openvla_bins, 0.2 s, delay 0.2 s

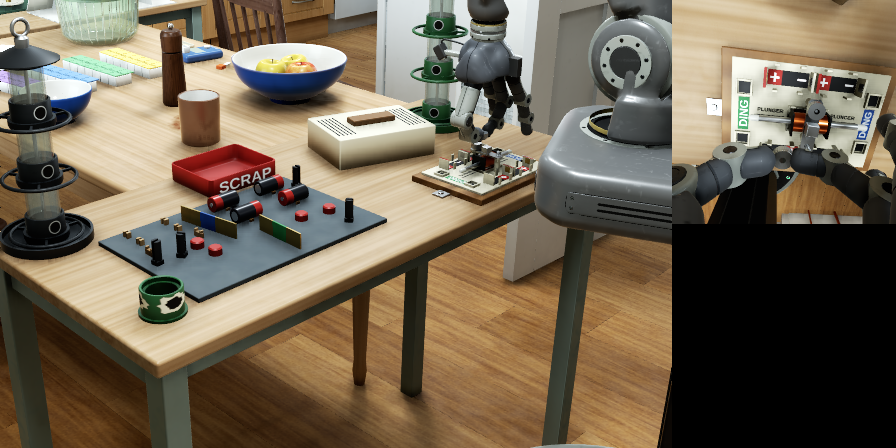R 255 -152 1661, 2 89 45, 67 -34 66, 12, tips 0 -20 157, 30 95 176, 0 15 160, -30 95 176. Base. Camera 1403, 1 -91 -42

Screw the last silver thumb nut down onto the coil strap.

132 133 132 127 132 129 0 128 128 128 128 128 128 128 128 128 128 128 128 128 128 128
